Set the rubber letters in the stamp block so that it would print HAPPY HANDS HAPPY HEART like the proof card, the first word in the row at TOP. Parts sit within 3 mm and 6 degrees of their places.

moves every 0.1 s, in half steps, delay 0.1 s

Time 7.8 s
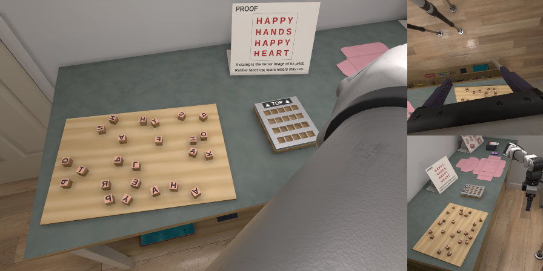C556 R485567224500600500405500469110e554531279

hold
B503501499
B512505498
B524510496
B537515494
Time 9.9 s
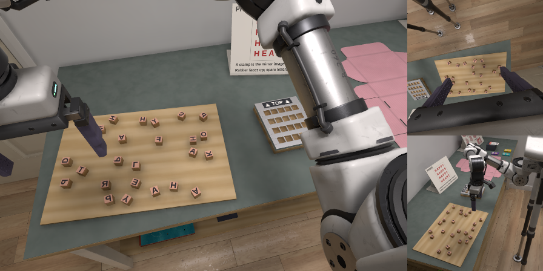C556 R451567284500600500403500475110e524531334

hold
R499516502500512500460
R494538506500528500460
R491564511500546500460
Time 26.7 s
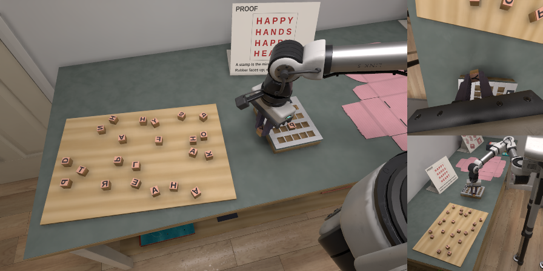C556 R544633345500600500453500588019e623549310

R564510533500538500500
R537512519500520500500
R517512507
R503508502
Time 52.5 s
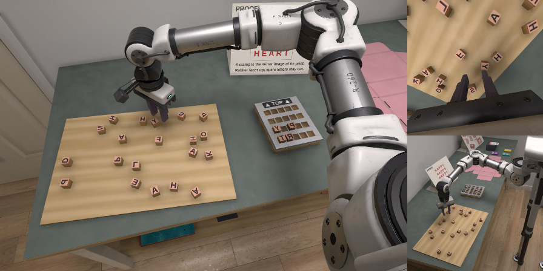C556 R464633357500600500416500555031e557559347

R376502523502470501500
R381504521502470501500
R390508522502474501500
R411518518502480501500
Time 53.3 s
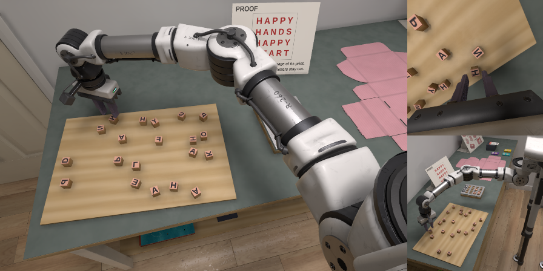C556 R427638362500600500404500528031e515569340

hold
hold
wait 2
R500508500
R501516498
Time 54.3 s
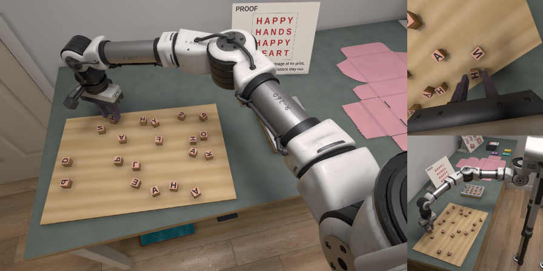C556 R427643363500600500404500528031e515571340

R500508500
R500506500
hold
R500500500500500500469
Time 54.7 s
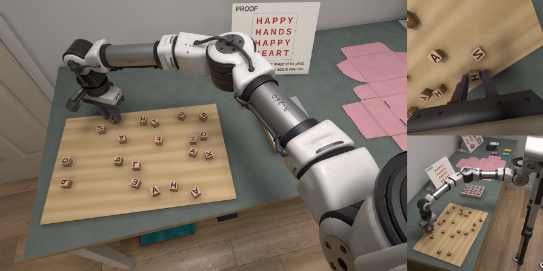C556 R427645363500600500404500528031e515572340

hold
hold
hold
hold
hold
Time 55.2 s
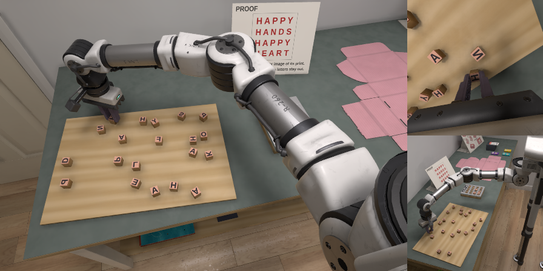C556 R427645363500600500404500528019e515572340

hold
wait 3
R500482500
R504462500
R528444500500502500500
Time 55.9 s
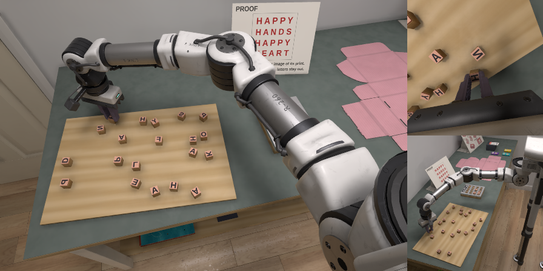C556 R427642363499600500404500528019e515571340

R558442504500506500500
R593458507498512499500
R618480508498518499500
R629494508498524499500
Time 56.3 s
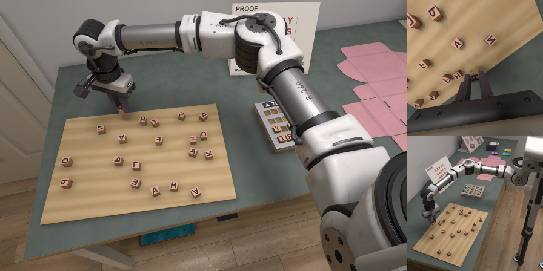C556 R441633364500600500406499534019e527564345

R629500508498528499500
R629500508498530499500
R629502508498530499500
R629502508498530499500
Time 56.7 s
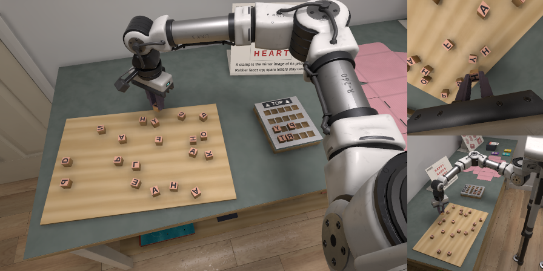C556 R468632366499600501414499552019e554561348

R629502508498530499500
R631500509498528499500
R631500509498528499500
R629500508498530499500
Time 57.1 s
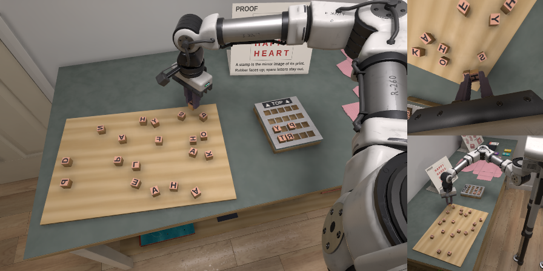C556 R495632368499600500427499568019e579558343

R628500507499530497500
R627500509501528498500e598496443
R628500510500528500500
R628500510500528500500
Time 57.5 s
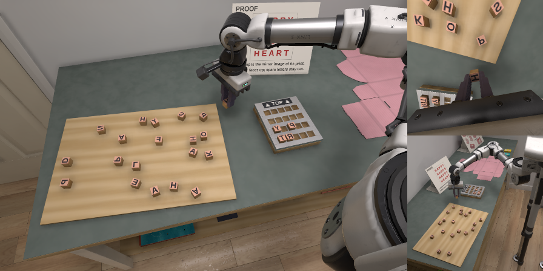C556 R522632370500600500443499582019e600556333

R628500510498528499500
R627500509498530499500
R627502509498530499500
R625502508501526498500
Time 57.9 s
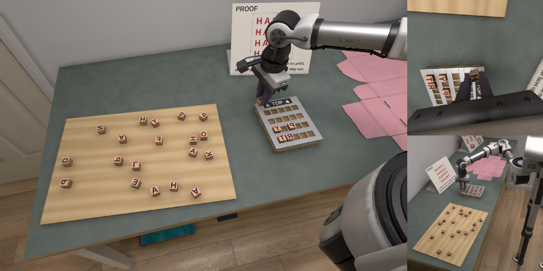C556 R549632372500600500461500592019e617555319

R618504508501522498500
R597506508500516500500
R573510505500510500500
R542514503
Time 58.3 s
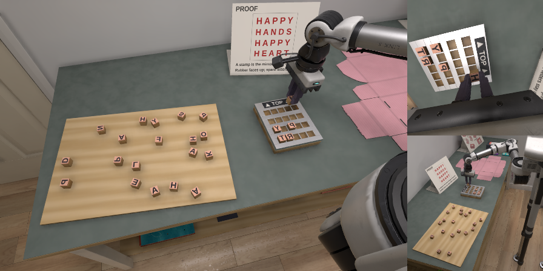C556 R571633374500600500475500597019e627555306

R518514501
R506508501
hold
hold
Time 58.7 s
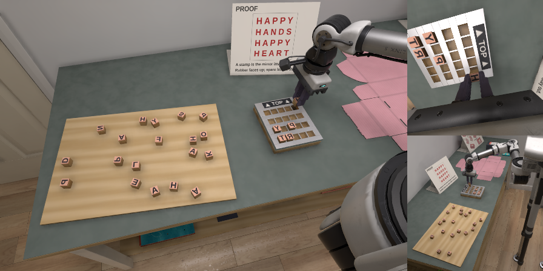C556 R575636375500600500476500597019e629556303

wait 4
R498504499
R497510498500502500500
R498514499
R500512500
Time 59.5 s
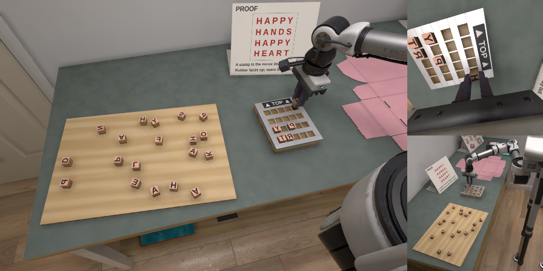C556 R575637374500600500477500597019e629556304

R500512500
R498512499
R500512500
R500512500
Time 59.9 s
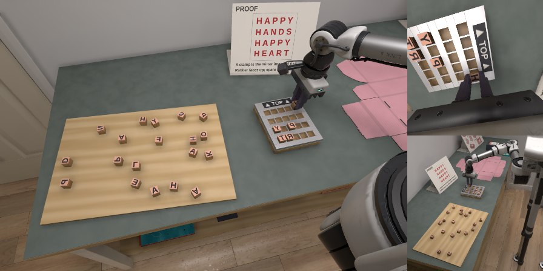C556 R575639374500600500477500597019e629558304

R500516500
R500512500
hold
hold
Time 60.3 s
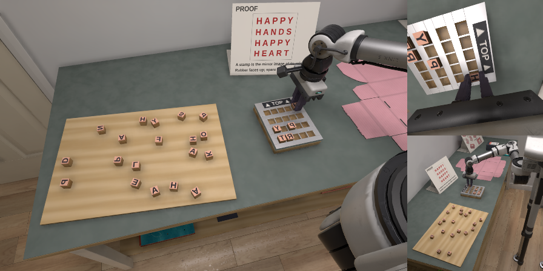C556 R575642374500600500477500597019e629559304

hold
R500500500500500500510
R500500500500500500507
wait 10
R500482500
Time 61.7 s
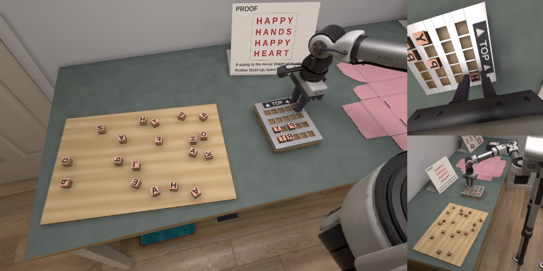C556 R575642374500600500477500597026e629559304

R494464499500500500505
R460458493
R419466483
R388480477
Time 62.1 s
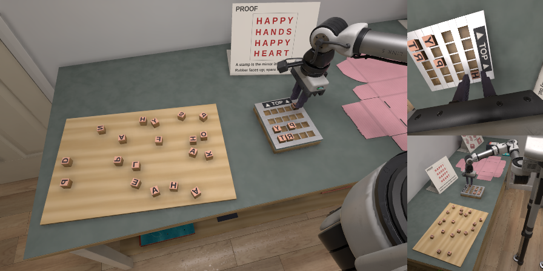C556 R572636374500600500477500597026e628556305

R379494474
R373498472500502500500
R373500472
R373500472
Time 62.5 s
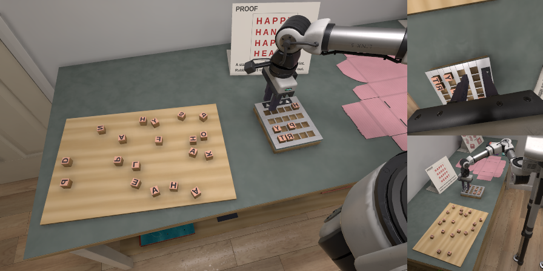C556 R548633368500600500477500597031e619553316

R373500472
R372500474499502502500
R372500474
R373500472
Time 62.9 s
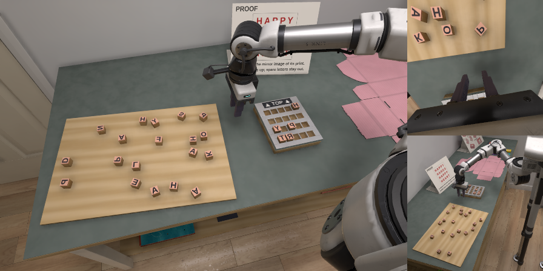C556 R521633362500600500478500598031e604553330

R373500472500500500500
R372500474
R372500474500502500500
R372500474
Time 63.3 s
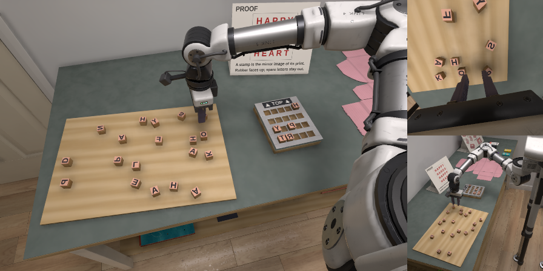C556 R494633356500600500479500598031e582555342

R373500472
R373500472
R372500474
R373502475502502501500
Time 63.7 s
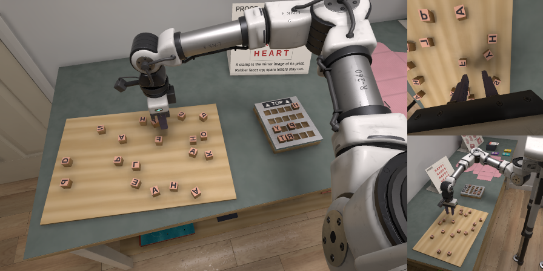C556 R467633350501600500480500598031e557557347

R382508476
R405518480
R431526488
R462524494
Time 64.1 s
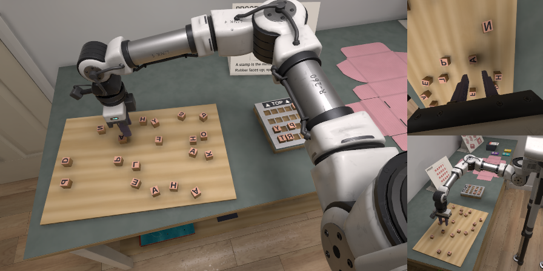C556 R443635345501600500481500598031e533560346

R485518498
R497510501
hold
hold
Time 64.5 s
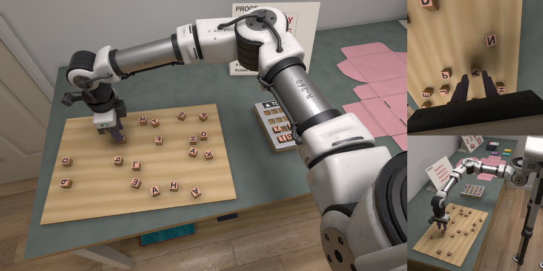C556 R438639344500600500481500598031e528563345

hold
hold
R502506501
R502514501
R502522501
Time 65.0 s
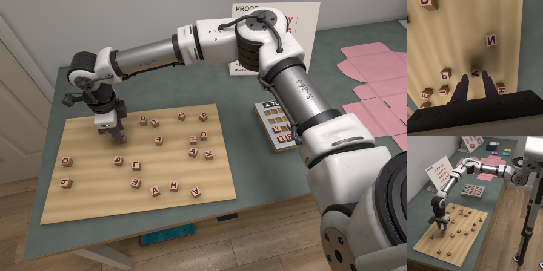C556 R438640344500600500481500598031e528563345

R500522500
R500518500
R500512500
R500508500
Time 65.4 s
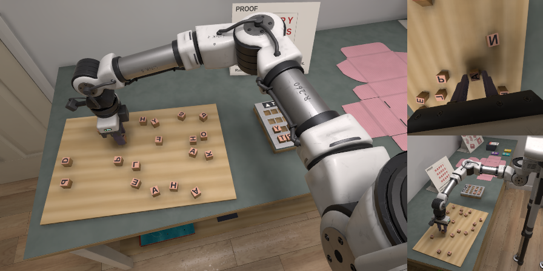C556 R438644344500600500480500598031e528565345

hold
hold
R500500500500502500469
hold
hold
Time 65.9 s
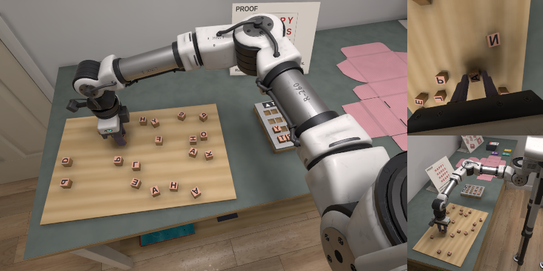C556 R438645344500600500481500598031e527566345

hold
hold
hold
hold
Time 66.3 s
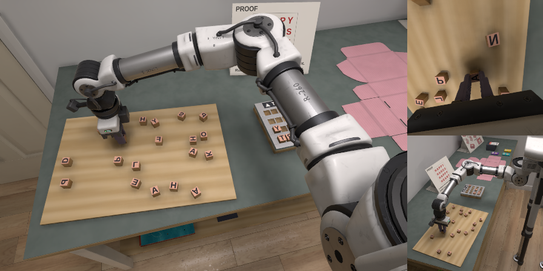C556 R438645344500600500481500598019e527566345

hold
R500482500
R503462502
R527444506500508500500
R556442511498520499500
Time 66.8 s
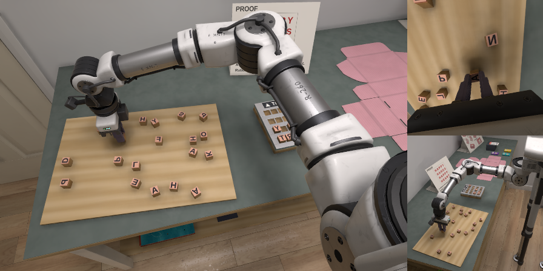C556 R439641344500600500481500598019e528564345

R588458519498542499500e590472513
R612480523498562499500
R624494526500580500500
R627498525500588500500
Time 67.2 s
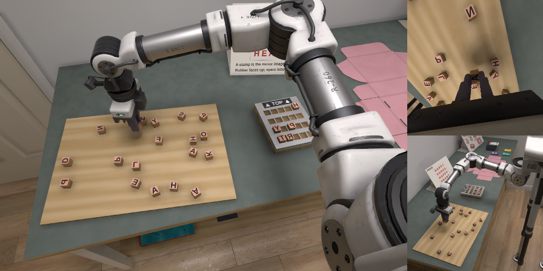C556 R455632348500600500509500600019e545557347

R627500525498592499500
R626502527498592499500
R626502527498594499500
R627500525498594499500
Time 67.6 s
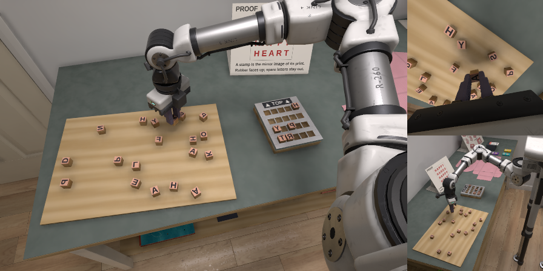C556 R481632354499600500568500574019e570552344

R624500526498592499500
R624500526499592497500
R624500526499592497500
R624500526498592499500
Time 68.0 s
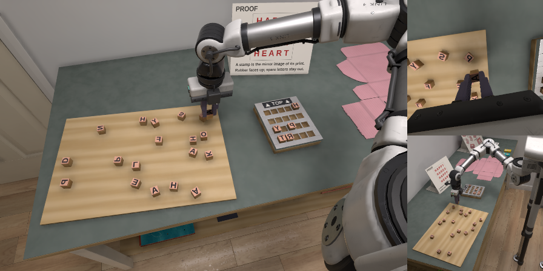C556 R507632359500600500599500515019e592547336

R626500527500592500500
R626500527500592500500e572484435
R624500526499592497500e567490437
R623500527499592497500e567518440
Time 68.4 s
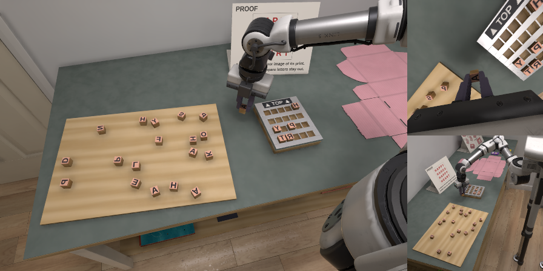C556 R534632365499600500587501451019e609543323

R619502525498588499500e562522441
R615504525500580500500e548510445
R595508520501560498500
R572512516501538498500
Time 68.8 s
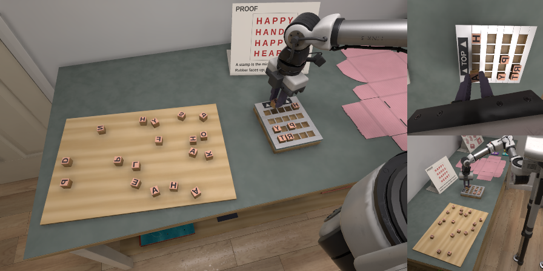C556 R559632371499600500541500409019e621545310

R542514508500518500500
R519512504
hold
R502502501
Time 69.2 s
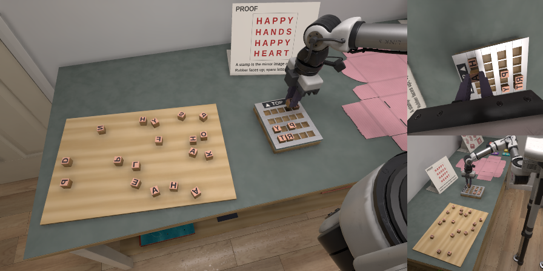C556 R569635373499600500524500403019e624546306

hold
R500500500
hold
hold
hold
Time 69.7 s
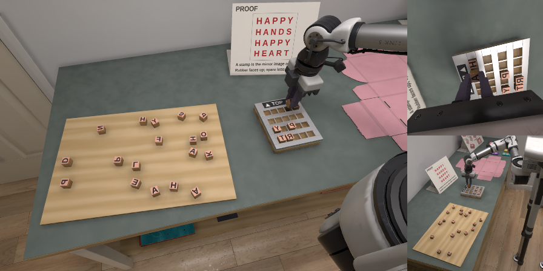C556 R569635373500600500524500403019e624546306

R500506500
R498510499
R498514499
R498514499
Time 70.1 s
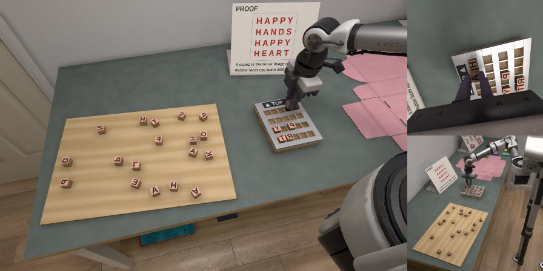C556 R569637373500600500524500403019e624547307

R500512500
R500512500
R500512500
R500514500
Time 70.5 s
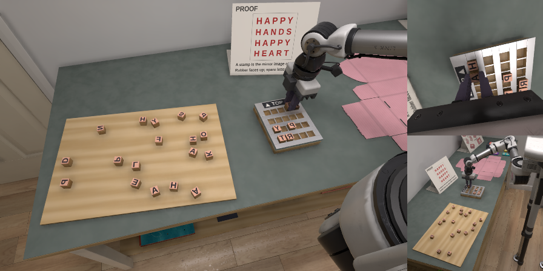C556 R569639373500600500524500403019e624548307

R500512500
R500510500
hold
hold
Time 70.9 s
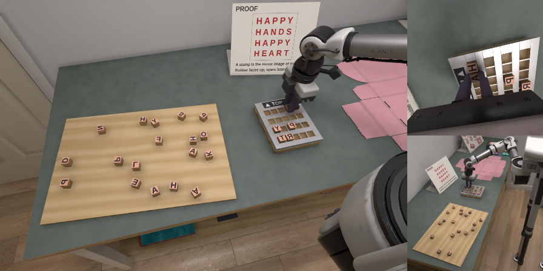C556 R569641373500600500524500403019e624550308

R500502500500500500510
R500502500500500500507
hold
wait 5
R500500500
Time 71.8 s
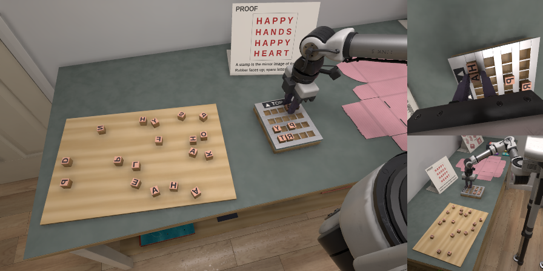C556 R569642373500600500524500403026e624550308

hold
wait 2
R500482500
R493464500500496500505
R461458496500478500500
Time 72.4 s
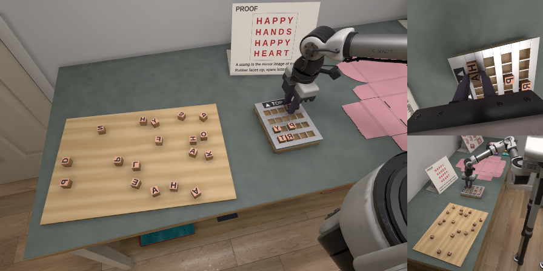C556 R569640373500600500524500403026e624549308

R423466493500454500500
R392480491500424500500
R378492492500402500500
R373500489500392500500
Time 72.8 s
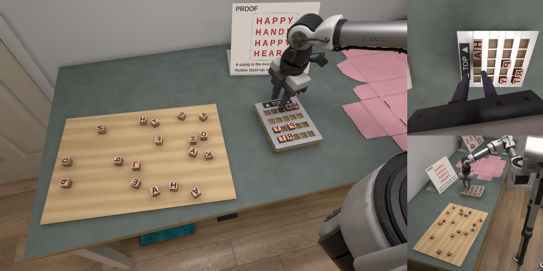C556 R555633371500600500553500415031e619546313

R371500488500392500500
R371500488500392500500
R373500489502390501500
R374504490501390503500
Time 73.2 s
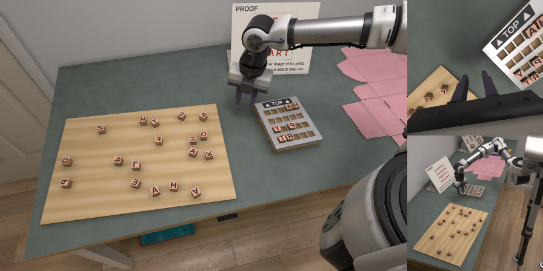C556 R528633369500600500597499477031e606550328

R383508490499392502500
R405516493500398500500
R431524495502410501500
R463524497502440501500
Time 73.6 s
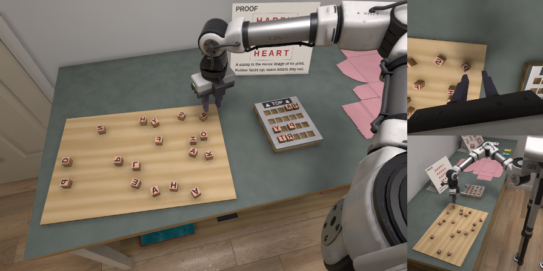C556 R504635366501600499585500552031e589555339

R485518498501472503500
R498510499
R503504499500498500500
hold
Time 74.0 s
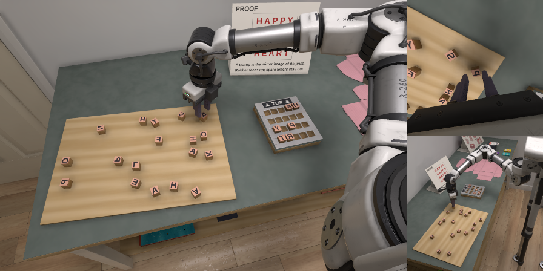C556 R499639366500600500568500574031e585558341

R500500500
hold
hold
R501508503
R501516503
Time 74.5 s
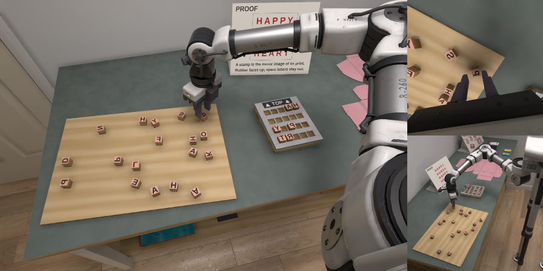C556 R499639366500600500567500574031e585558341

R501520503
R502520501
R502518501
R500514500
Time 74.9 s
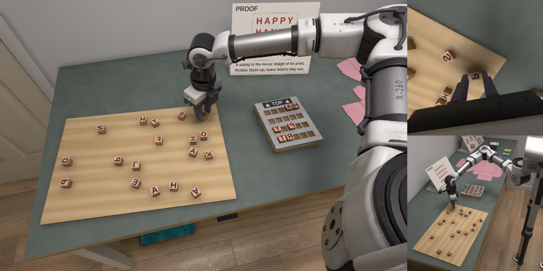C556 R500643366500600500567500574031e584560342

R500508500
R500504500
hold
R500500500500500500469
hold
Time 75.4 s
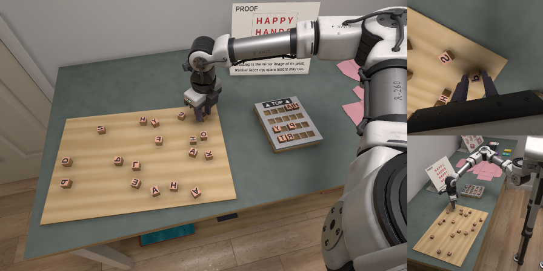C556 R500645366500600500567500574031e584561342

hold
hold
hold
hold
hold
